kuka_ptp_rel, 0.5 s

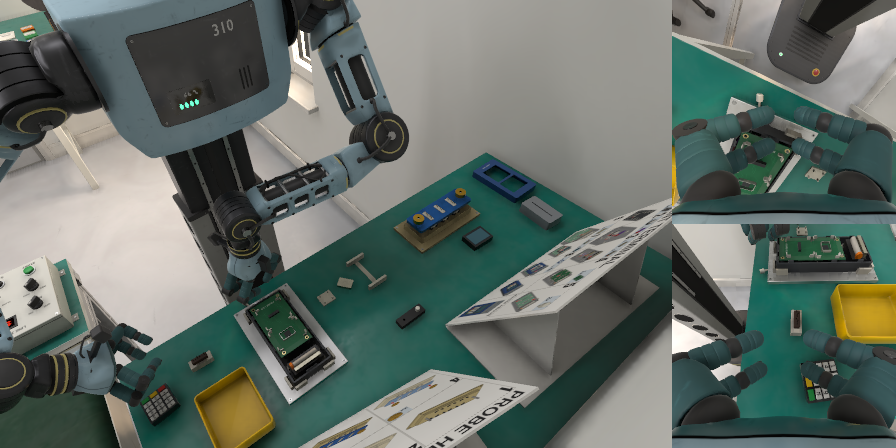R joints -39 46 13 102 100 -76 -17, 254 -292 66, 1 77 -64, 100 -2 0, 34, tips 19 -25 110, 19 25 110, -19 25 109, -19 -25 109. L joints 39 7 -95 101 42 -88 30, 212 -69 40, -7 -3 -100, -41 91 0, 16, tips 19 16 109, 19 -16 109, -19 -16 109, -19 16 109. Torso joints 861. Base. Camera 726 -189 741, -57 37 -73, 60 80 -6

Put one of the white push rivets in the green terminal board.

R: PTP_REL {A1 0.01, A2 0.01, A3 -0.05, A4 0.11, A5 -0.06, A6 0.06, A7 0.14}
R: GRIP(34.0)
L: PTP_REL {A1 -0.37, A2 -7.50, A3 -4.53, A4 -7.40, A5 -2.17, A6 1.37, A7 -5.77}
L: GRIP(16.4)
